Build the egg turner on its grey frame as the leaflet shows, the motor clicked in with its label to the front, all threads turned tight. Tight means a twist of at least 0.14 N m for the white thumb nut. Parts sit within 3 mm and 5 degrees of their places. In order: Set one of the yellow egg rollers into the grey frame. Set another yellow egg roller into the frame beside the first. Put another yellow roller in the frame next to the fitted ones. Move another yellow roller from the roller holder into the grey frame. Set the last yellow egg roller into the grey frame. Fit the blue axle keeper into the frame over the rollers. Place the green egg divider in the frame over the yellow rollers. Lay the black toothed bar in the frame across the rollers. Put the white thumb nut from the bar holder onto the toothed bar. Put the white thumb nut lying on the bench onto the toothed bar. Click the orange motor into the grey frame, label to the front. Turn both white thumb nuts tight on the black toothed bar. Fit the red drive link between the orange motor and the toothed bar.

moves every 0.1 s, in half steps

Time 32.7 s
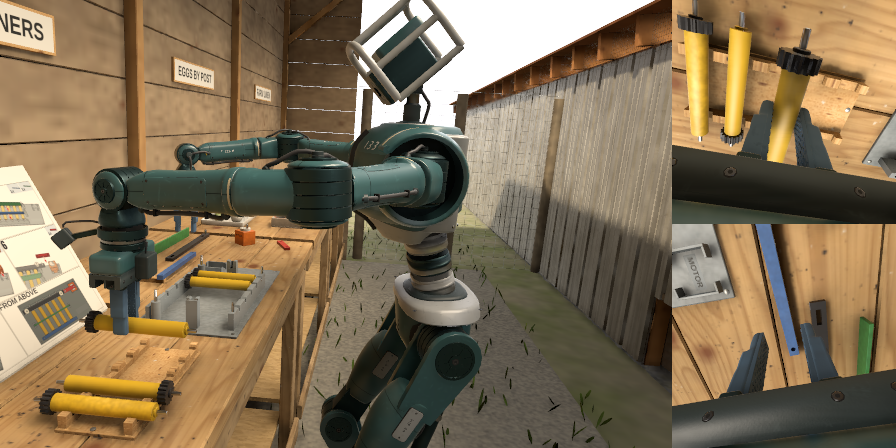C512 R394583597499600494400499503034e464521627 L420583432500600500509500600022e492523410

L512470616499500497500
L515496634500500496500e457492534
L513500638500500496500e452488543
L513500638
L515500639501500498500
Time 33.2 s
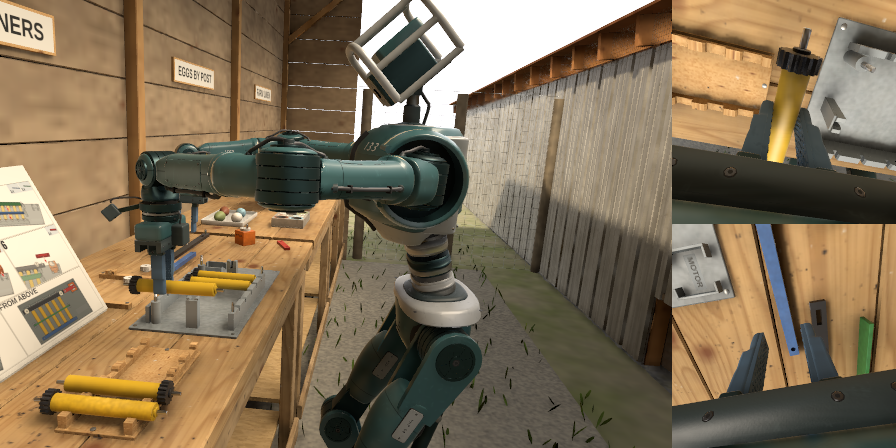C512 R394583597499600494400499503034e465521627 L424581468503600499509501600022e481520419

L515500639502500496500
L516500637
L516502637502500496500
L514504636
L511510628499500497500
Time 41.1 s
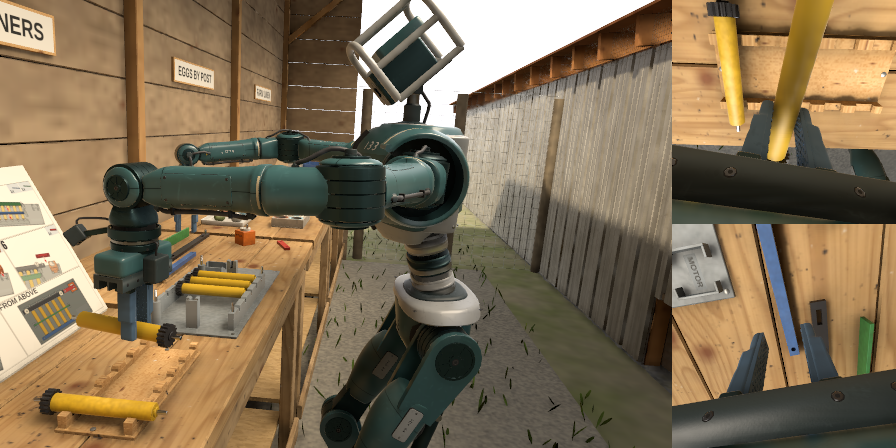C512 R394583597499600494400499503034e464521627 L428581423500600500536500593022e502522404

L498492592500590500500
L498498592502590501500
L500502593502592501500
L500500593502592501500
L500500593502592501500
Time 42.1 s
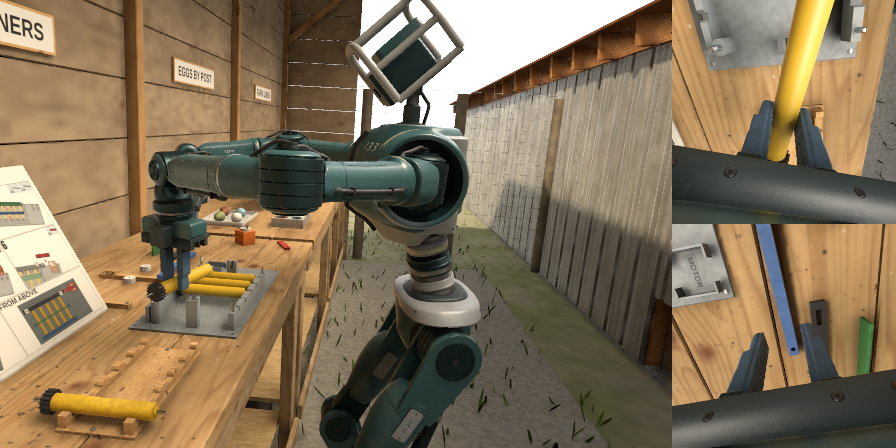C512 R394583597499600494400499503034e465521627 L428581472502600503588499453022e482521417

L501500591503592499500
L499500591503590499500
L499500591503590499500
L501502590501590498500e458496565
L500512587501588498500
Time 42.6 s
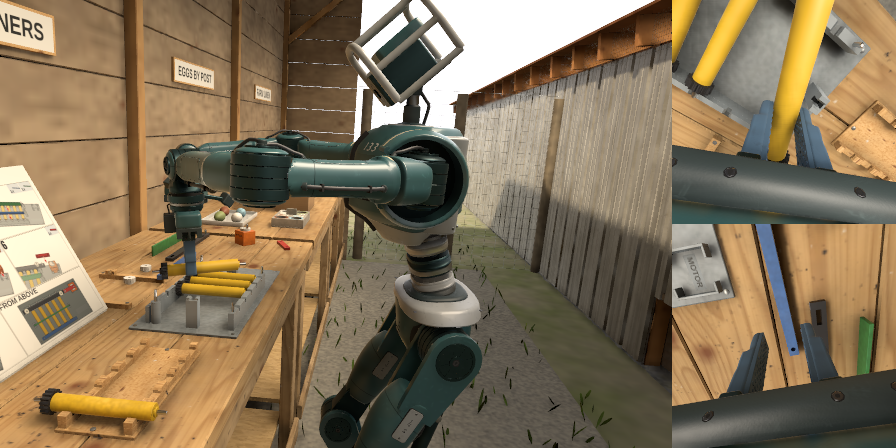C512 R394583597499600494400499503034e465521627 L428581496506600501524500403022e470522433

L500526578500580500500
L501546550500552500500
L500558522500524500500
L498554506
L500540500500502500500
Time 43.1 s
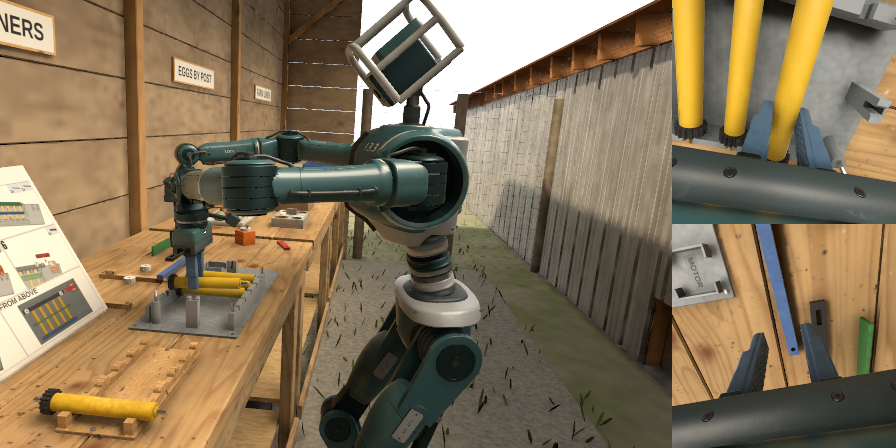C512 R394583597499600494400499503034e465522627 L427594505507600499492500400022e465527443

L500520500
hold
hold
hold
L500506500501500498500
L500512500
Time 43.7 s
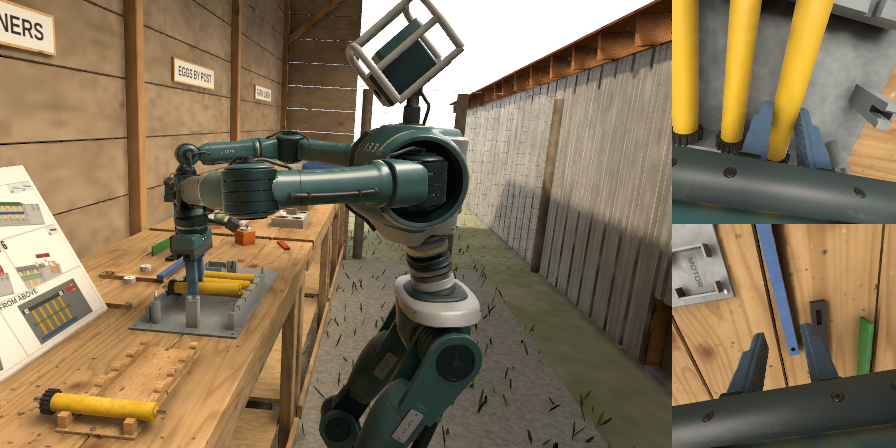C512 R394583597499600494400499503034e465522627 L427596505508600499491500400022e465529444

L497514501
L496514500
L496516500
L496516500499500502500
L498514499500500506500
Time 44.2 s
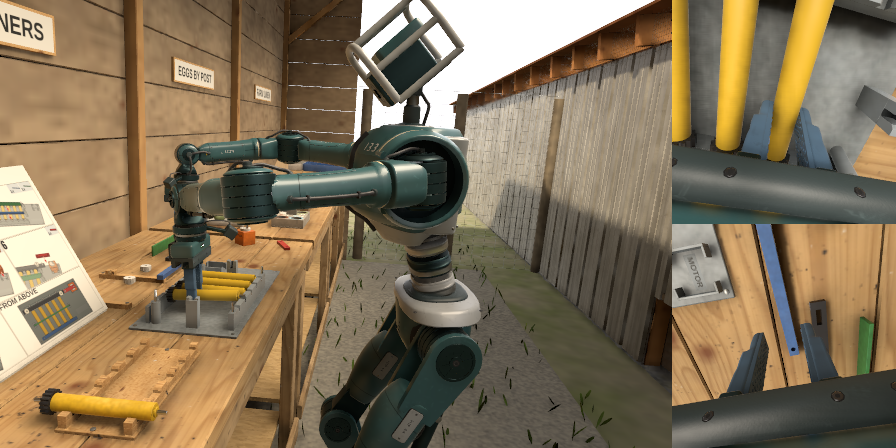C512 R394583597499600494400499503034e465522627 L427600505507600499491500400022e464531445

L500512500501500509500
L501508498501500507500
hold
hold
hold
L502502501499500497518
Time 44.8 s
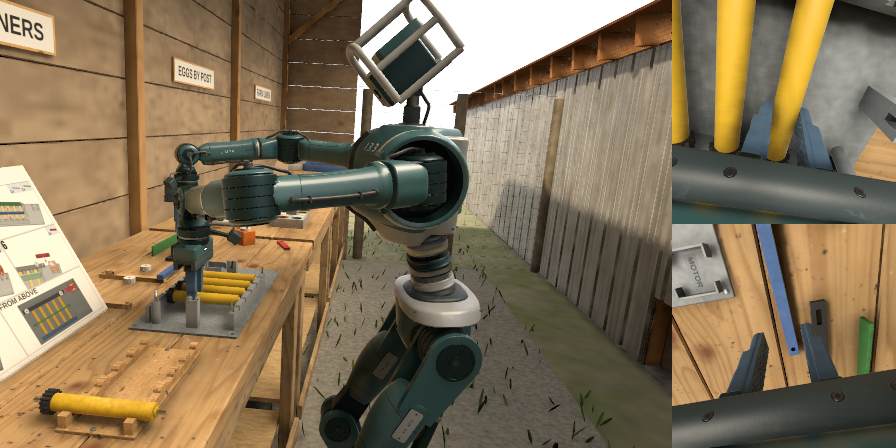C512 R394583597499600494400499503034e465522627 L427601505502600500491500400022e465531443

hold
hold
hold
hold
hold
L500484500
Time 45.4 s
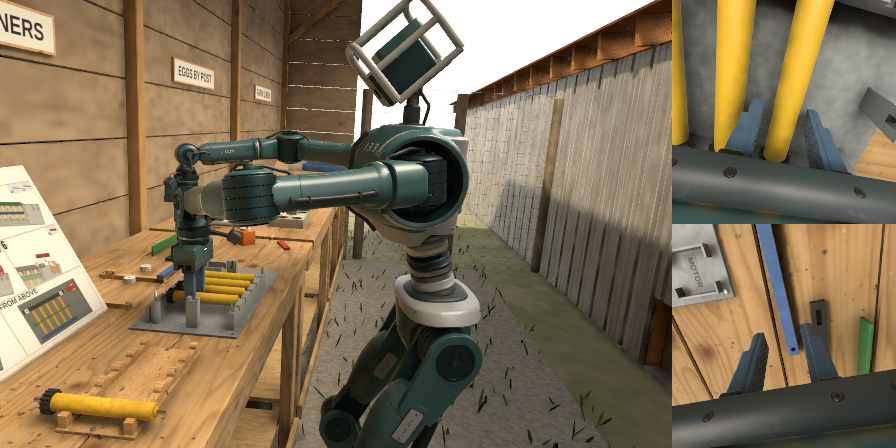C512 R394583597499600494400499503034e465522627 L427601505503600499491500400040e465531443

L500458500
L499428487500488500500
L497408466500470500500
L493420434501444503500
L491460407501418503500
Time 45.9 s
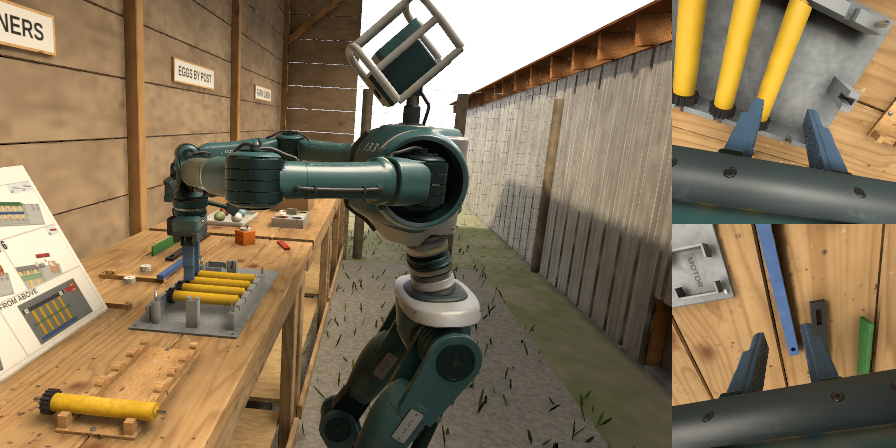C512 R394583597499600494400499503034e465522627 L426584498502600500513500401040e468523436

L490490389500402500500e546486428
L489502382501396498500
L489502382500396500500
L491502383498396499500
L489500382498394499500
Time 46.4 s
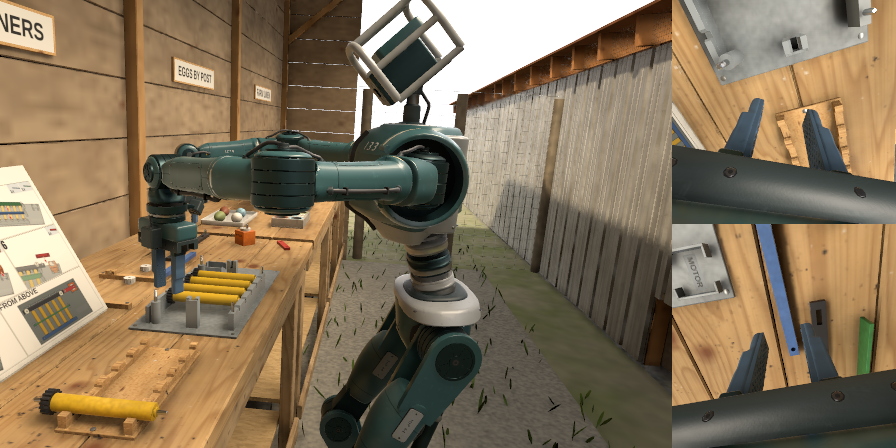C512 R394583597499600494400499503034e465521627 L424583471501600501582500443040e481522419

L489500382499394502500
L490500385499396502500
L489500382498396499500
L489500382498396499500
L489500382500396500500e522496483
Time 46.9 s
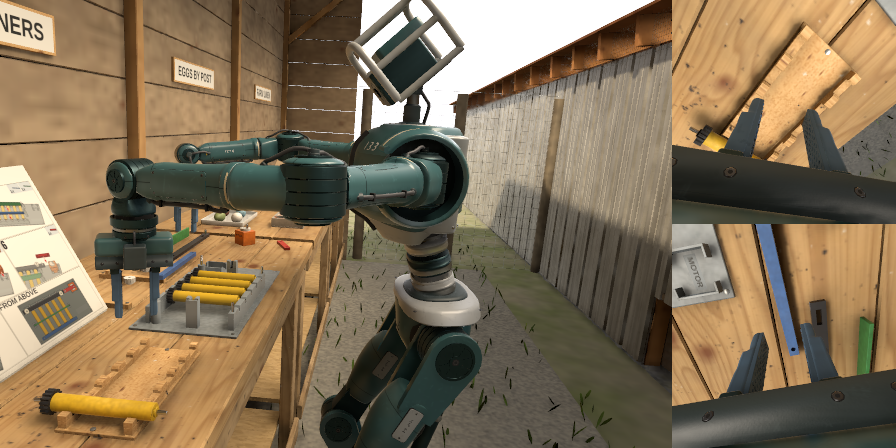C512 R394583597499600494400499503034e465521627 L421583440500600500594500535040e491523410

L490500385500396500500e521494487
L490498385498396499500
L491510392498404499500
L492530406500416500500
L493546434500440500500
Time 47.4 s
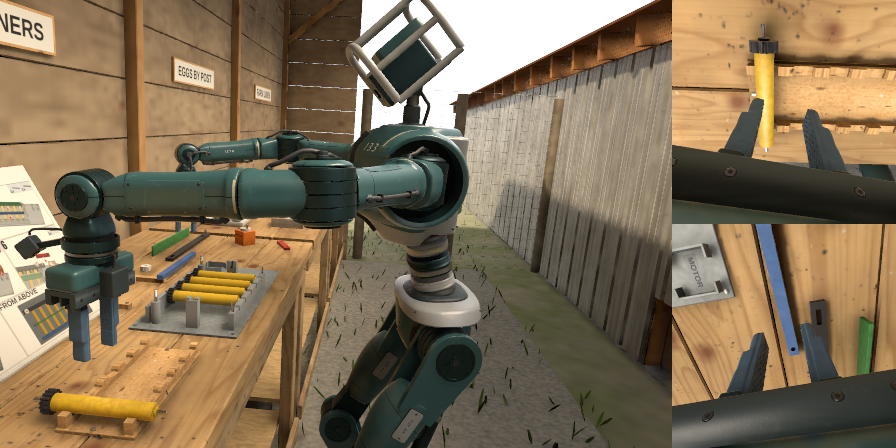C512 R394583597499600494400499503034e465521627 L418585407501600500521500598040e493524409

L495548470498472499500
L498536495
L499518502
hold
hold
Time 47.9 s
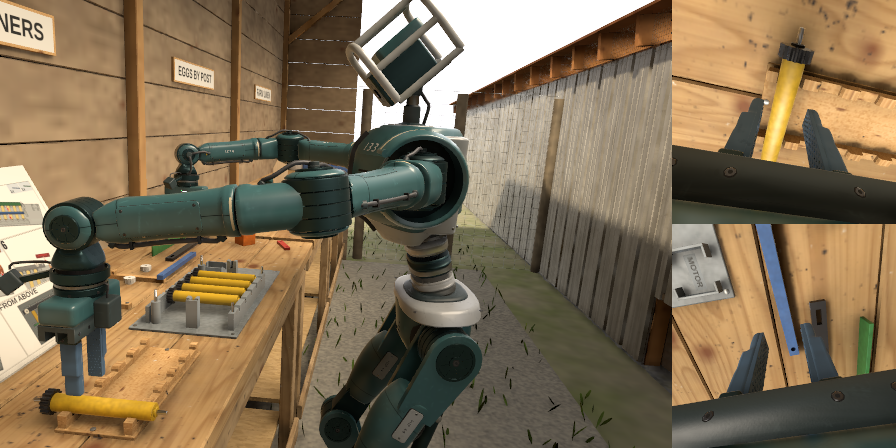C512 R394583597499600494400499503034e465522627 L418593403501600499509501600040e492527410

hold
L502512501
L502524501502500501500
L503536499
L503538499
L502534501
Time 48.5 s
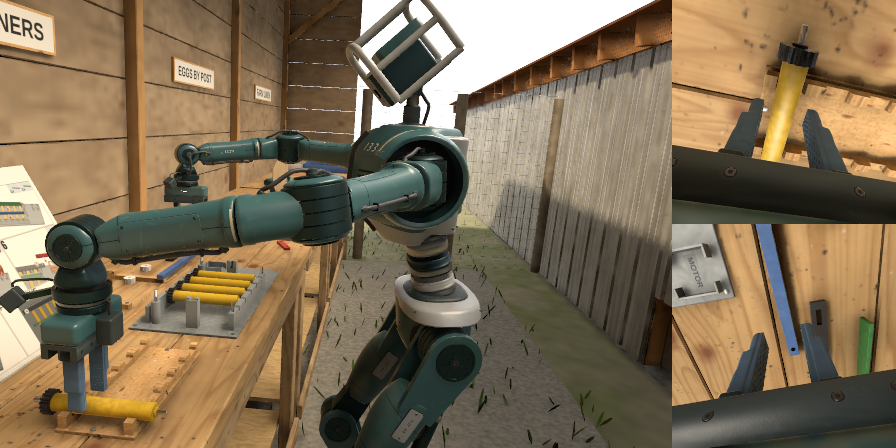C512 R394583597499600494400499503034e465522627 L419599403501600500509500600040e492529410

L500524500
L500512500
hold
hold
hold
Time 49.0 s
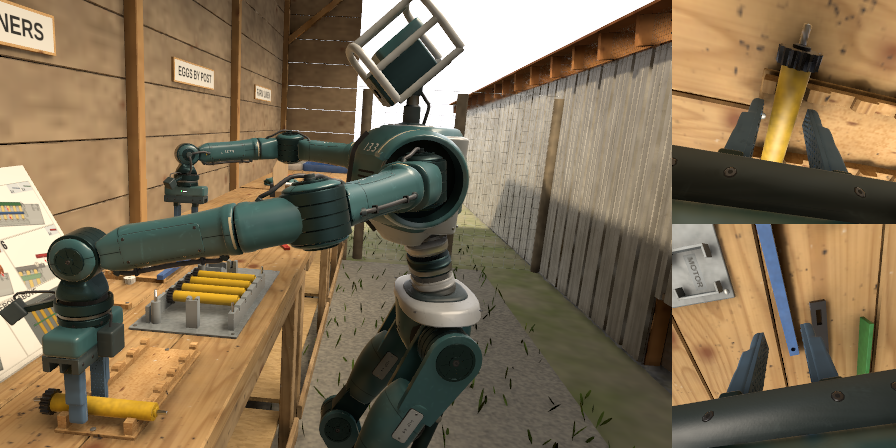C512 R394583597499600494400499503034e465522627 L419603403501600500509500600040e491530410

L500500500500500500460
hold
hold
hold
hold
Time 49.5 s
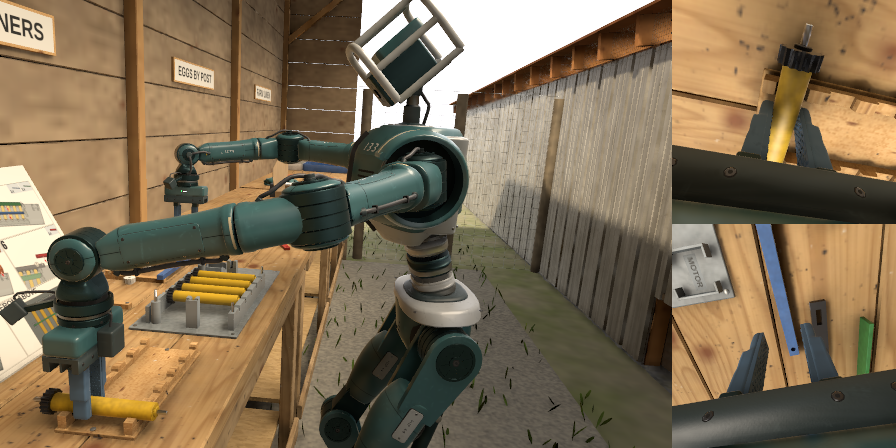C512 R394583597499600494400499503034e465522627 L419603403501600500509500600022e491530410

hold
L500484500
L500458500
L501424507
L502396520
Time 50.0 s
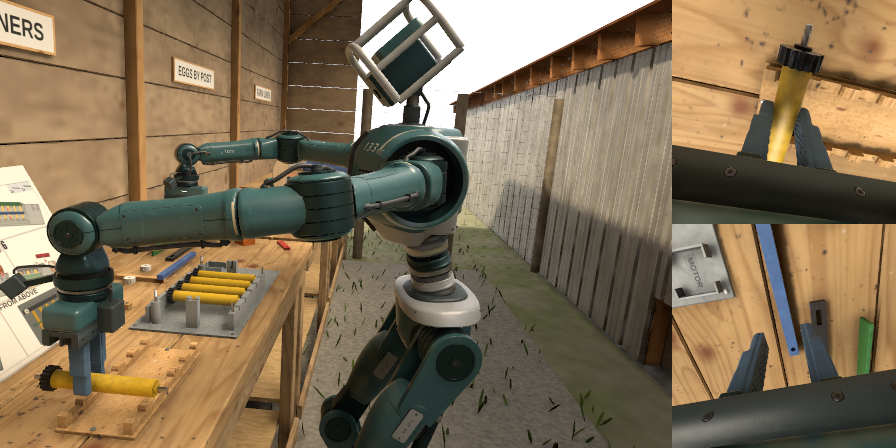C512 R394583597499600494400499503034e465522627 L419594404500600500509500600022e493527409

L506404552
L510446595499500497500e503474499
L512484627500500496500e491484507
L512498635500500496500e481490514
L513502638
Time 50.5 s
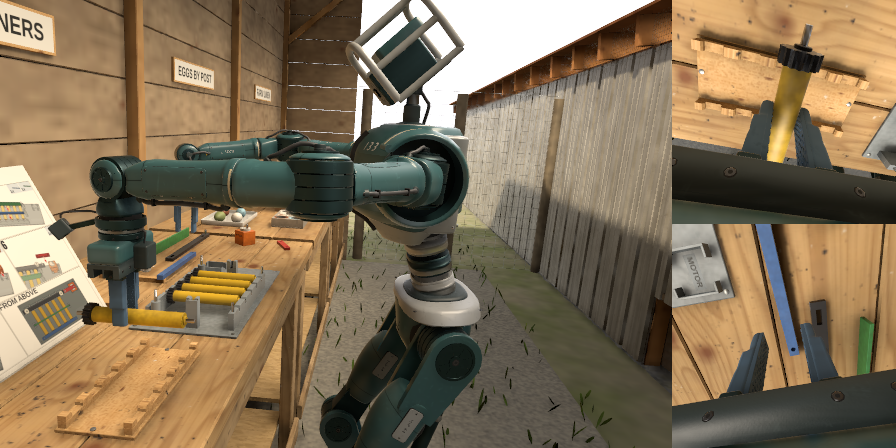C512 R394583597499600494400499503034e464521627 L421581429502600499509501600022e492521409

L513500638502500496500
L512500637502500496500
L512502635
L512502635501500498500
L513500638502500496500
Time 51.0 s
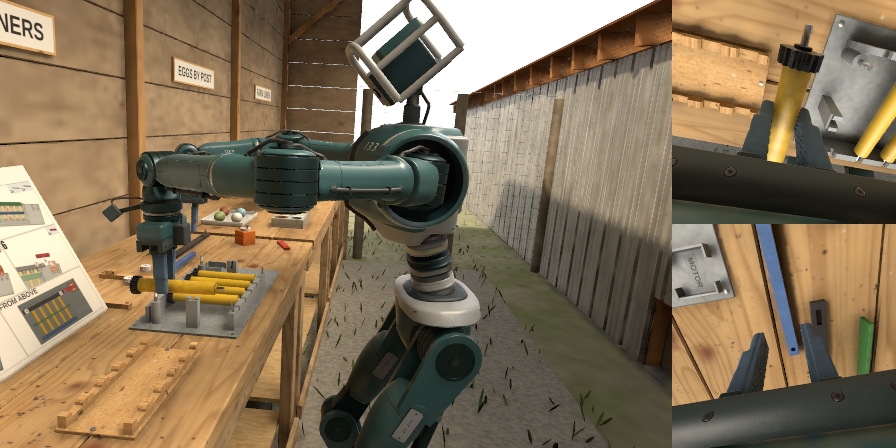C512 R394583597499600494400499503034e464521627 L424581469505600499509500600022e481521419

L512506631500500496500e443496569
L511516622e449496570
L508532590e465508552
L504552547e479528528
L500560515e493528510
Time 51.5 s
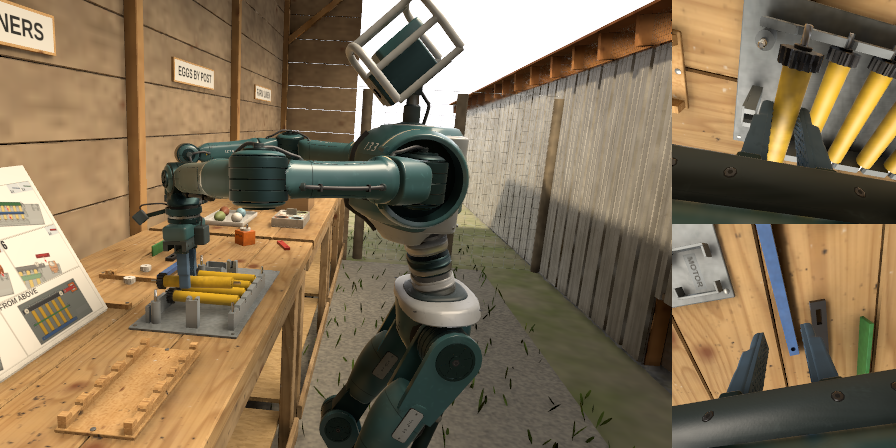C512 R394583597499600494400499503034e465521627 L427590493506600499509500600022e469523434

L499550502e498524504
L501530498e500514500
L500512500
hold
hold
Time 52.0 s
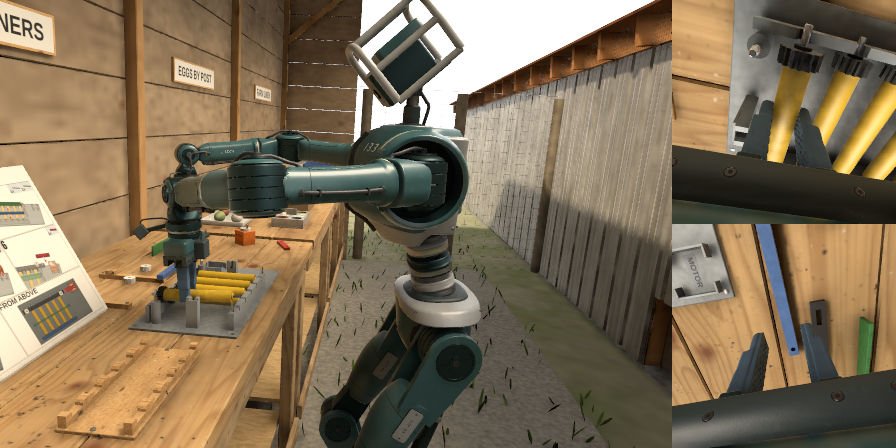C512 R394583597499600494400499503034e465522627 L427595493506600499509500600022e469526435

hold
R500520485 L498506499501500498500
R499542467 L496512500
R499560456 L496516500
R499564456 L496516500
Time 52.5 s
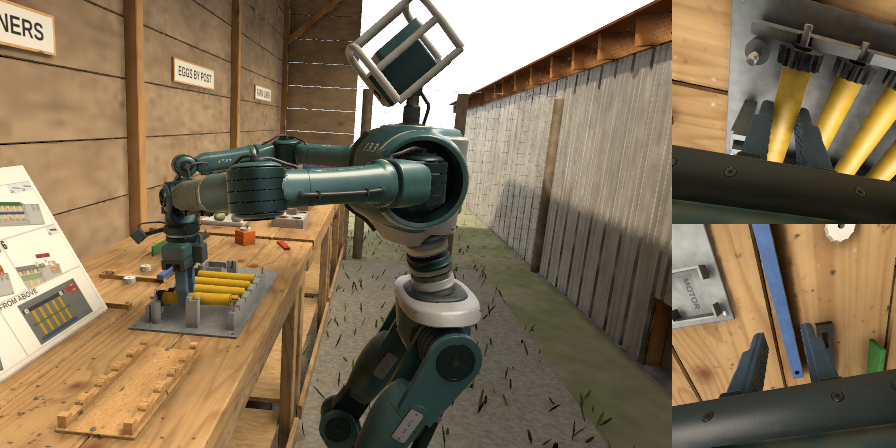C512 R394592590499600494400500503034e463525624 L426597493506600500509500600022e468527435

R500562470 L497516501
R500556485 L496520500500500500500
R500546496 L498522499500500504500
R498534499 L498520499501500509500
R497518501 L498518499
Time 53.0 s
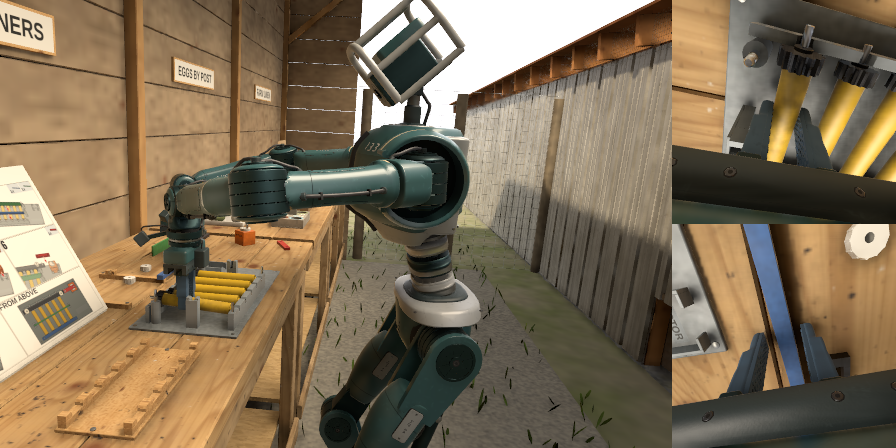C512 R394604587499600494400499503034e461531620 L426599493502600500509500600022e469528435

hold
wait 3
R496502498
hold
R496502498
hold
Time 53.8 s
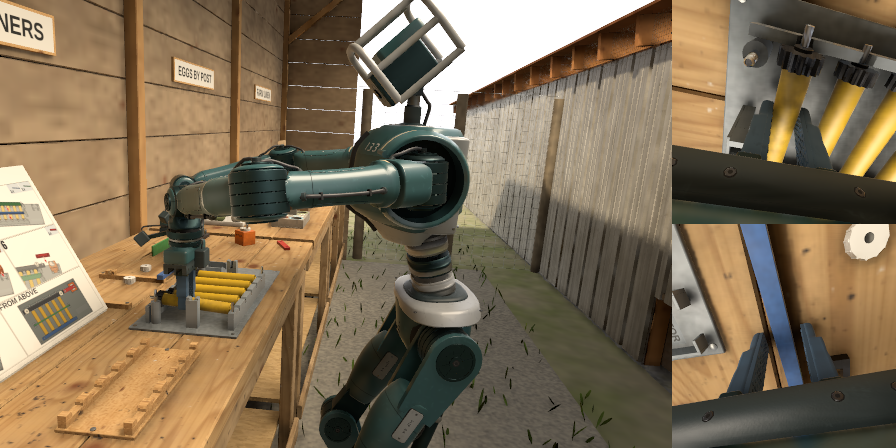C512 R394604587499600494400499503034e461532620 L426599493502600500509500600022e469528435

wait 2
L498512499
L498506499
L498498499
L498490499
L498482499
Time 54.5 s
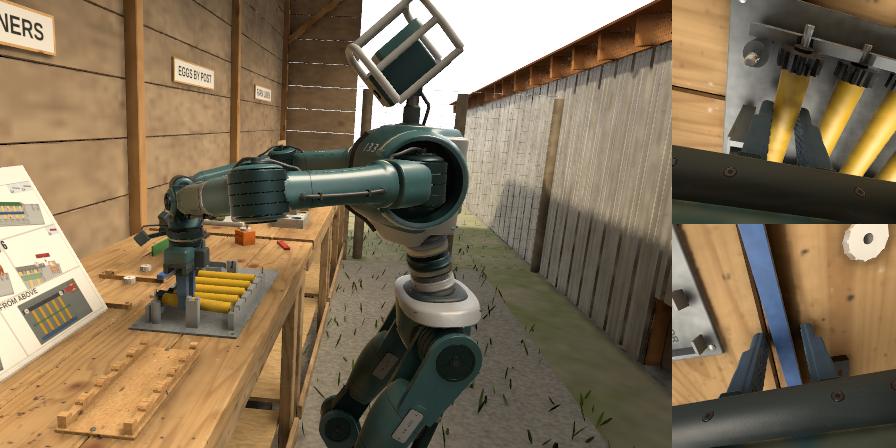C512 R394604587499600494400500503034e461532620 L426599493502600500509500600022e469528434

L497478501
L499482502
L500486500
hold
L500498500
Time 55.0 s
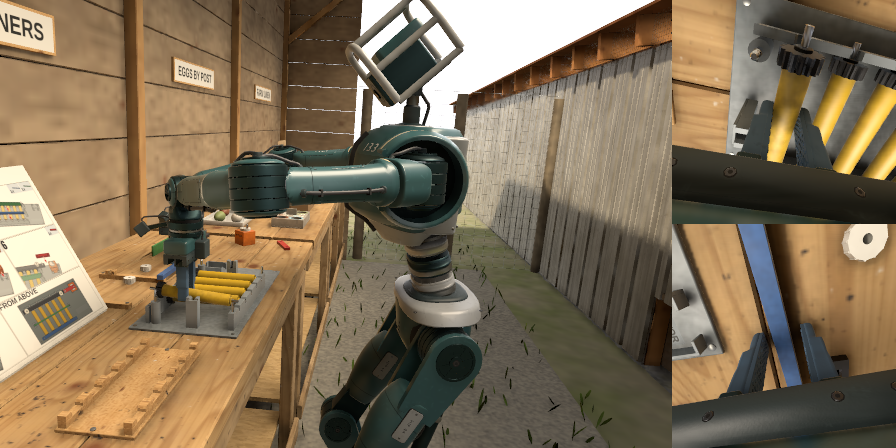C512 R394604587499600494400499503034e461532620 L426594493501600500509500600022e469526434

hold
hold
L503500499500500496500
L507500499498500488500
L509502499498500484500
L506502500499500487500
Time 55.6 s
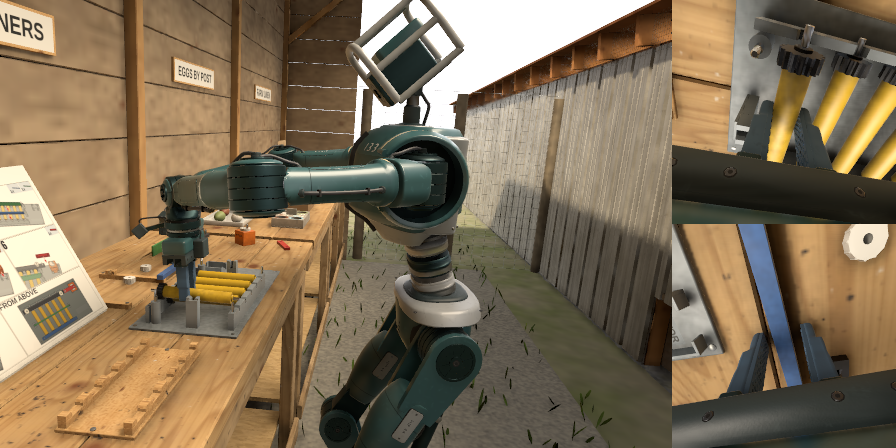C512 R394604587499600494400499503034e461532620 L427595493508600499509500600022e469527435

L503508499499500491500
L498512499
L496516500
L496516500
L496516500499500502500
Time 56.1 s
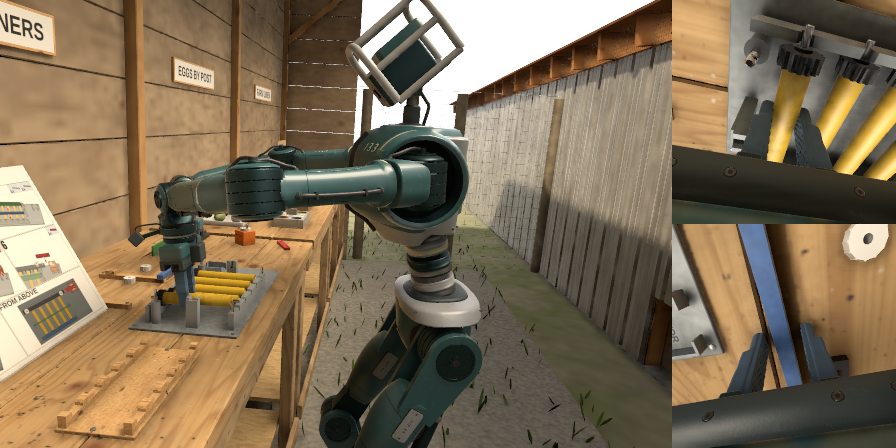C512 R394604587499600494400499503034e461532620 L426598493512599499509500600022e468528437

L496516500500500504500
L496514500501500507500
L498512499502500512500
L498508499
hold
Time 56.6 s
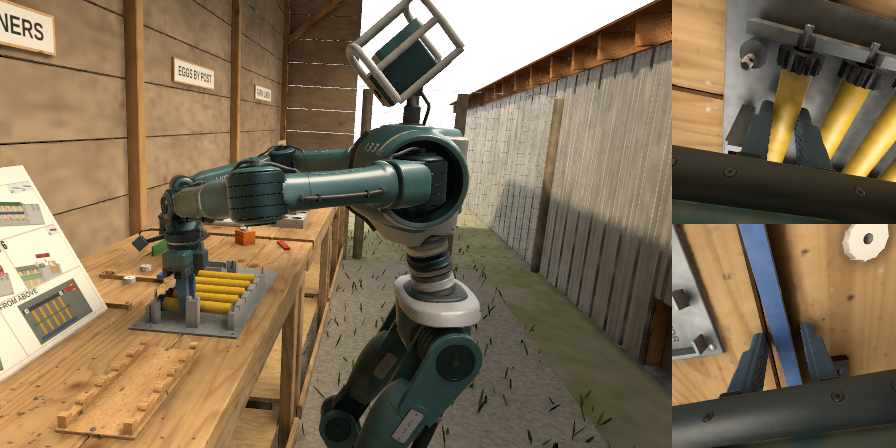C512 R394604587499600494400499503034e461532620 L426601493507600499509500600022e469530436

hold
hold
R500500500500502500466 L498502499499500502518
hold
hold
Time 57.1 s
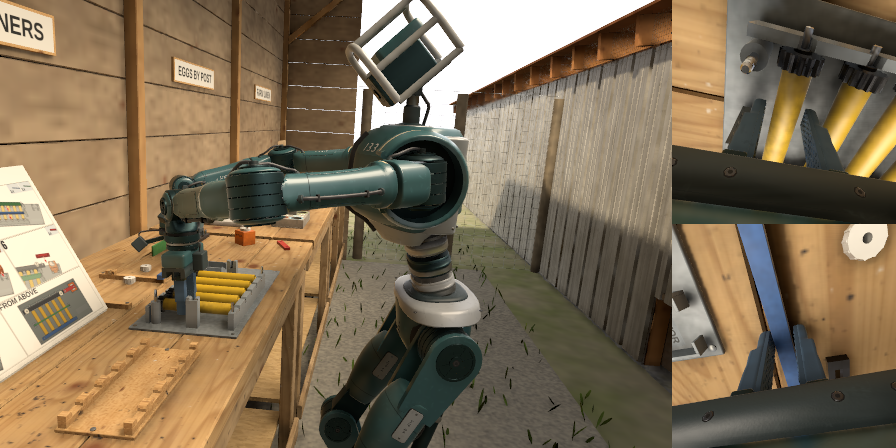C512 R394604587499600494400499504016e461532620 L426601493507600499509501600040e468530436

hold
hold
hold
R500484500 L500486500
R500456500 L500462500
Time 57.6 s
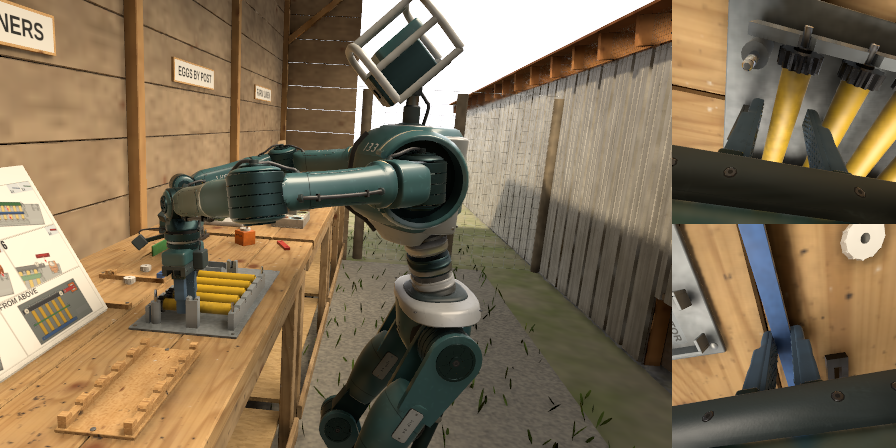C512 R394602587499600494400499504015e461531620 L426599493506600499509501600040e469529436

R503420497 L502430501
R511390489 L503400499
R533398462e508442516 L516400478
R566442426503502499500 L539430445501500503500
R589482403 L557464416
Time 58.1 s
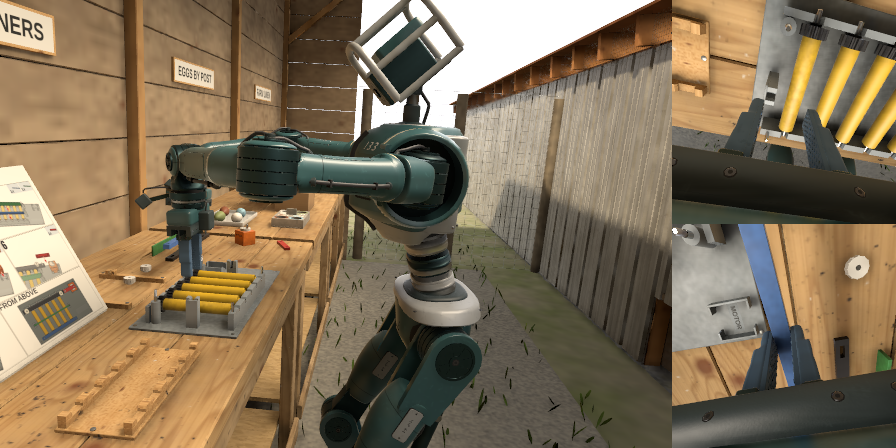C512 R404582576499600495400499505015e463519625 L431578485505600499509500600040e473519428

R596496395503502499500 L567488402501500503500
R596498395501502498500 L568498401500500504500
R597500393501502498500 L571500400500500504500
R595500393501504498500 L561500411e596502432
R594500394 L548502431499500502500e575498456
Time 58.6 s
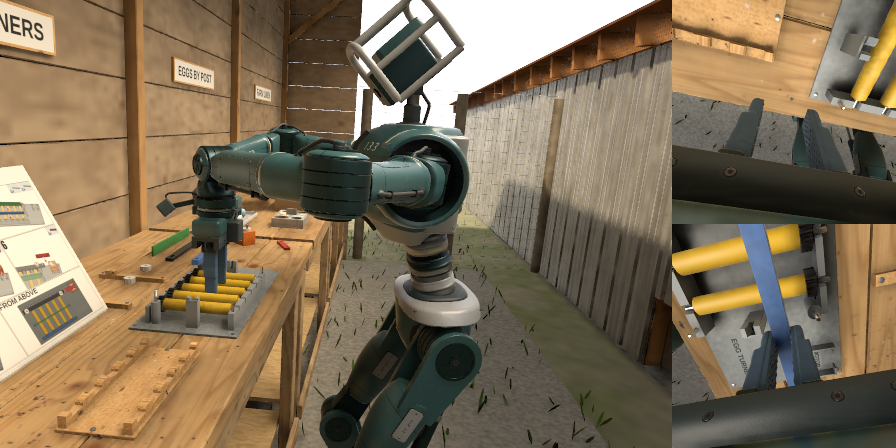C512 R429581548499600497400500507015e461517619 L449577460501600500508499600040e497520406

R594500396501502498500 L529502458
R594500396503502499500e476484423 L512500481
R587506402
R577518415501504498500
R555528441
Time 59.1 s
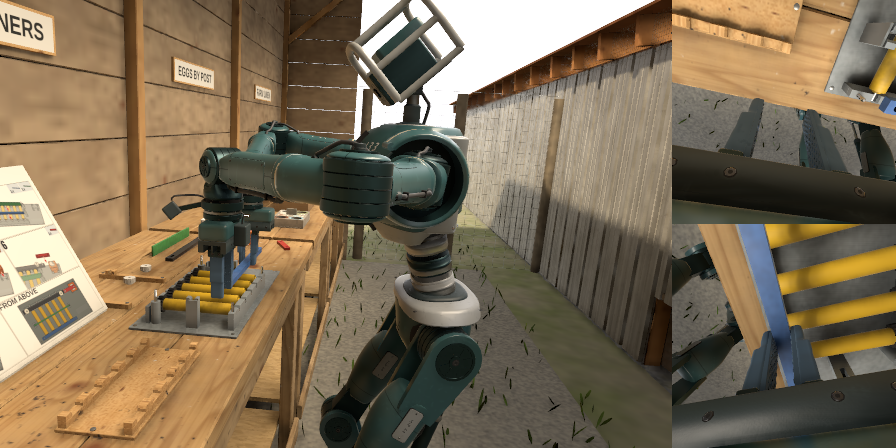C512 R452584523500600499400500509015e455515599 L451577456501600500509500600040e504520403

R527534472
R505528493
hold
R497504501
hold
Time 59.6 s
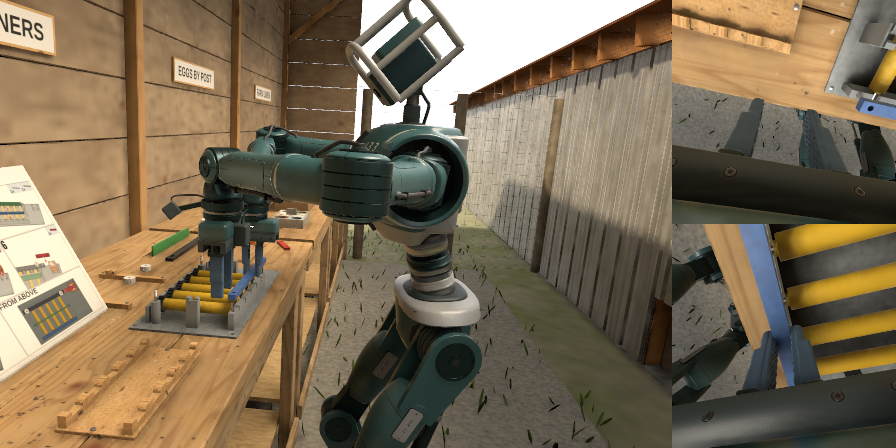C512 R454588521501600499400501510015e454518596 L451577457501600500509500600040e504520403

R500500500
hold
hold
R502498501
hold
R502498501
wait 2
R498508499501500503500
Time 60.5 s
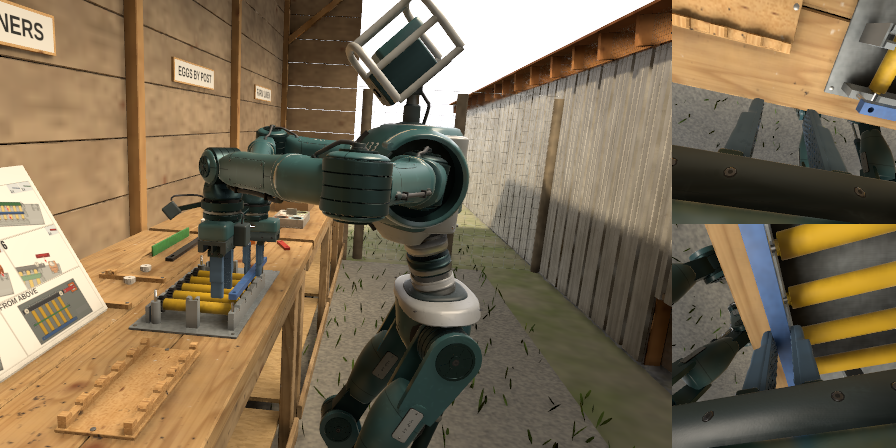C512 R454588522500600499400500510015e454518596 L451577457501600500509500600040e503520403

R496516498
R498518499
R500514500
R500514500
R500518500
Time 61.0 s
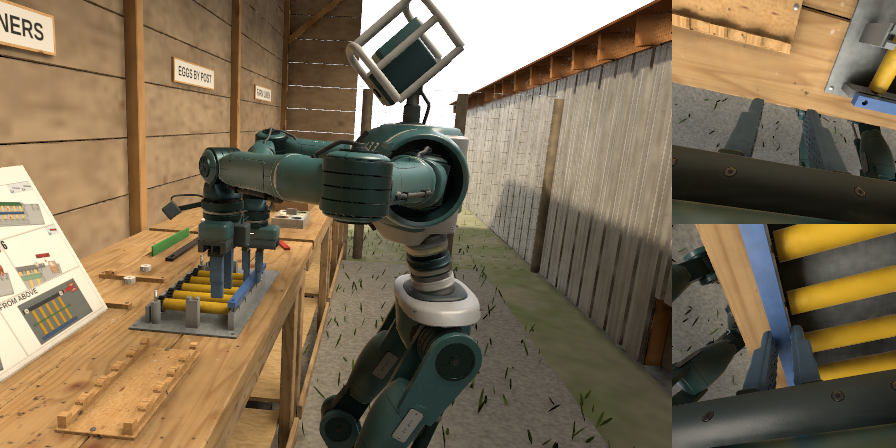C512 R454593521499600499400499510015e454520595 L451577457501600500509500600040e504520403

R500518500
R500516500
R500510500
hold
hold
R500502500502500501519
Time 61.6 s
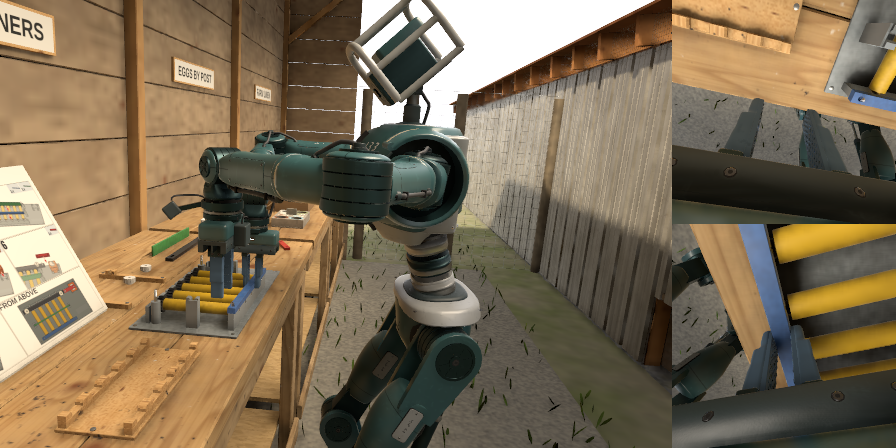C512 R454595521499600499400499510015e454522594 L451577457501600500509500600040e503520403

hold
hold
hold
hold
hold
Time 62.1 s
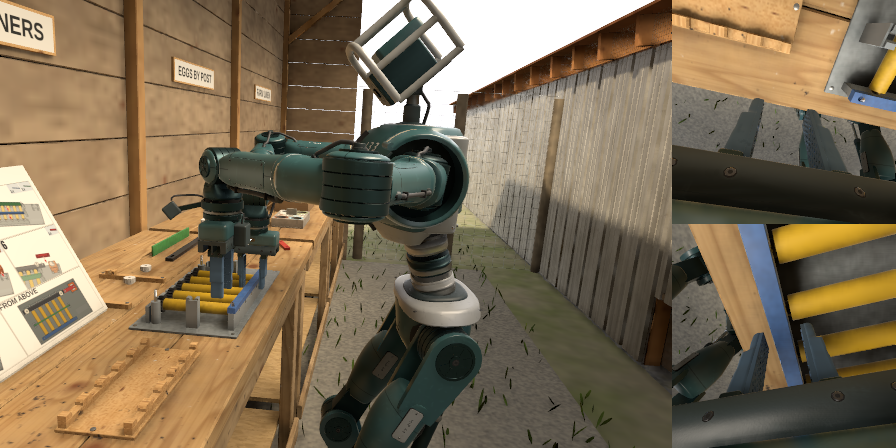C512 R454596521499600500400499510034e454522594 L451577457501600500509500600040e503520403

R500484500
R500458500
R497432516500508500500
R497416542500526500500
R498428577500548500500
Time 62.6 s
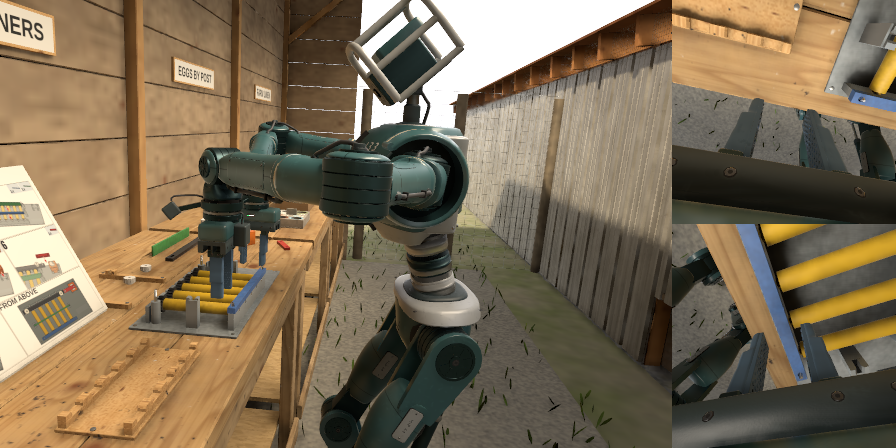C512 R453580527499600500403499522034e455515599 L451577456501600500509500600040e504520403

R496464611501568498500
R494492632501582498500e545488625
R494500637501586498500e559492629
R496502637501586498500e570502623
R496502637501586498500e582504615
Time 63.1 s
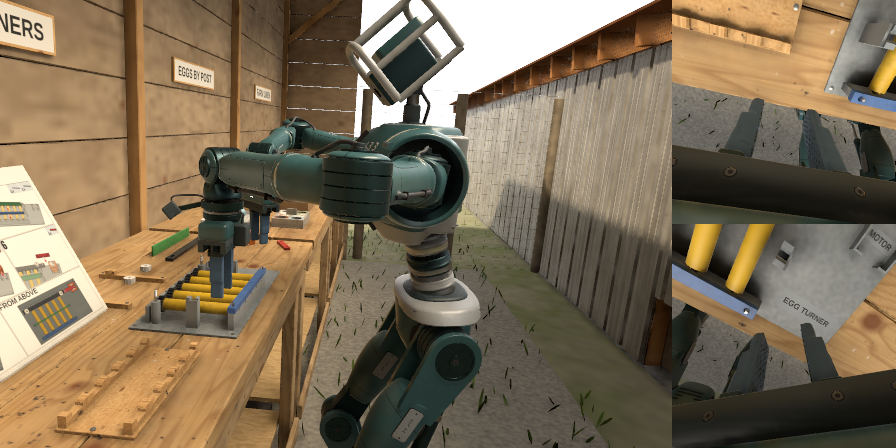C512 R452578562500600500444500583034e468511631 L451577457501600500508500600040e504520403

R494502638502586501500
R494500637502586501500
R495500635503586499500
R494502637501586498500
R494502638501586498500
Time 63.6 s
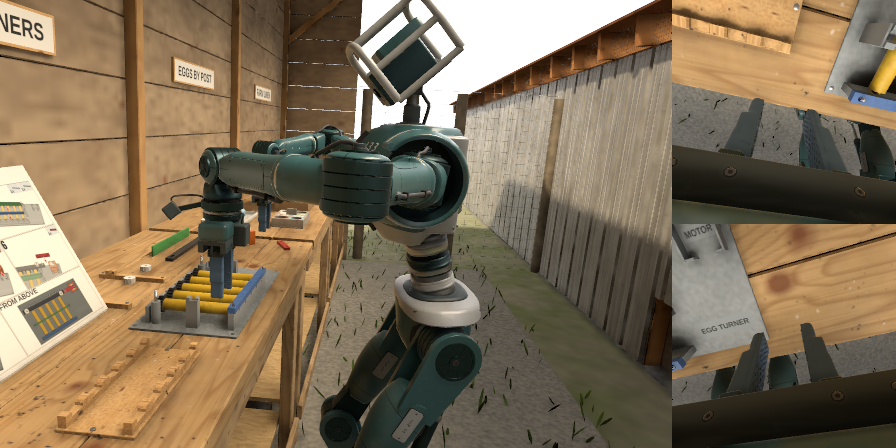C512 R450578599500600499520501598034e494516656 L451577457501600500508500600040e504520403

R494500637503584499500
R493500636502584501500
R492500638502586501500
R494502638503586499500
R494500637503584499500
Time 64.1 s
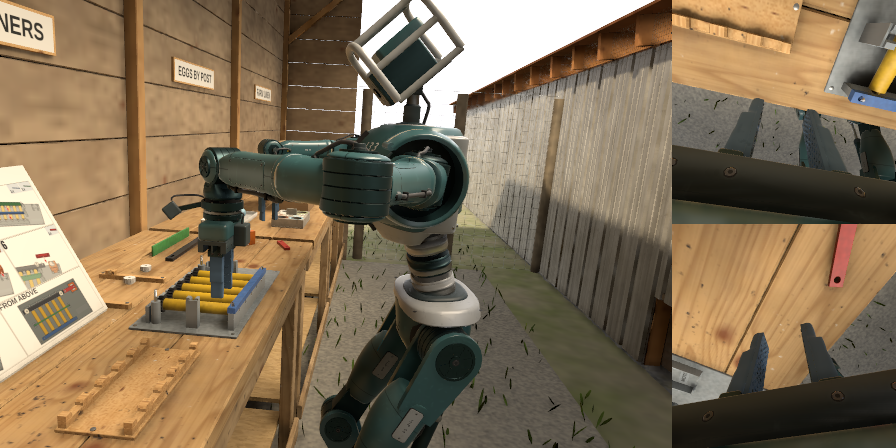C512 R449578635501600499584500555034e517523664 L451577457501600500508500600040e504520403

R493500636502584501500
R492500638502586501500
R493502636502584501500
R493500636502584501500
R492500638502586501500
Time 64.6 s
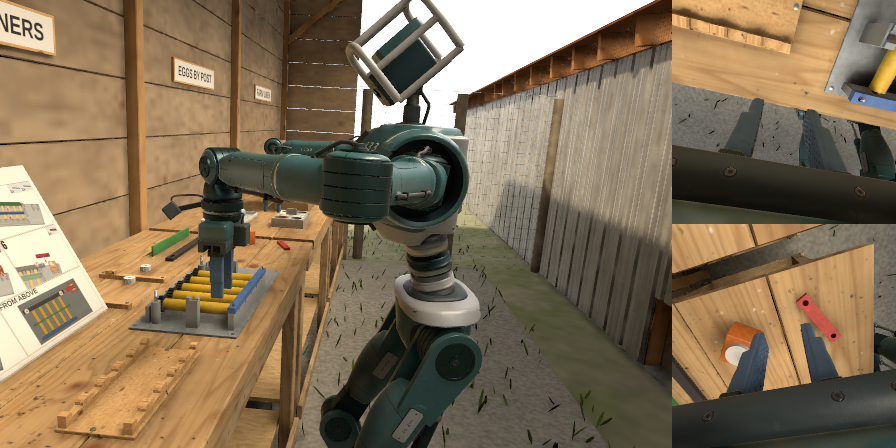C512 R448578672500600498598500478034e523524665 L451577457501600500509500600040e504520403

R491500635502584501500
R491500620502574501500e459488494
R491500594502558501500e459484494 Le502496501
R493500558502538501500
R494500526
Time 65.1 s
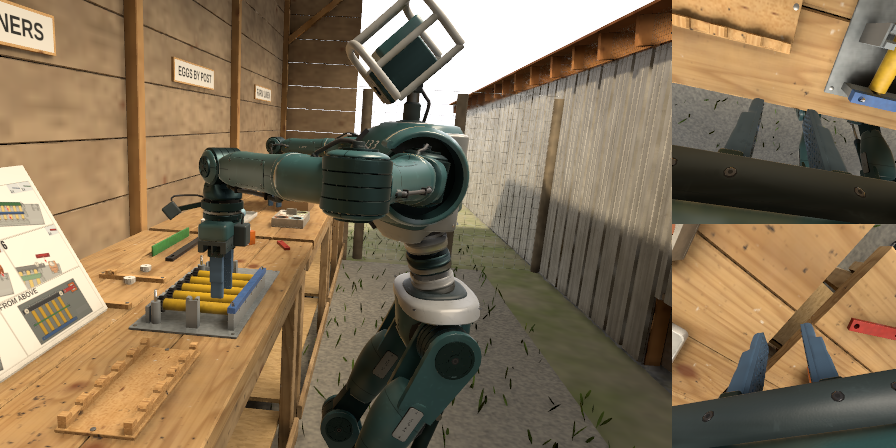C512 R447579696499600498573500431034e514522663 L451577457501600500509500600040e503519403

R496500505503502499500
hold
hold
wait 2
R498500499
hold
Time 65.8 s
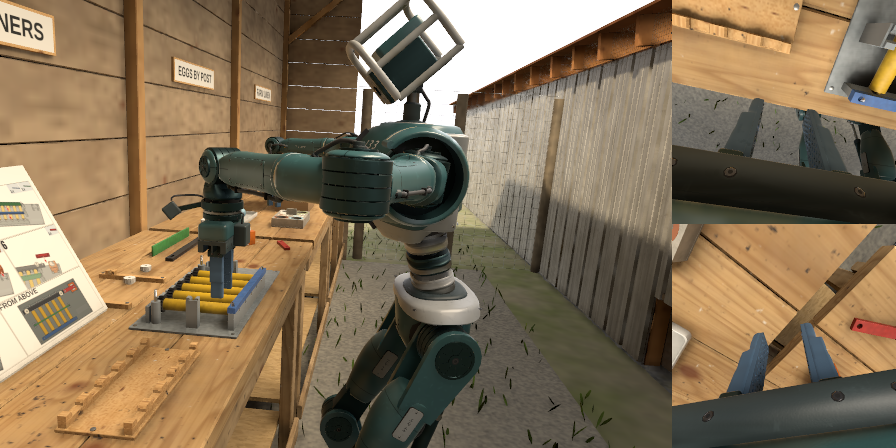C512 R446578696499600499573500431034e513522663 L451577457501600500509500600040e503519403

hold
hold
B500499503
B498497512
B496493525
R500500500 B495489538
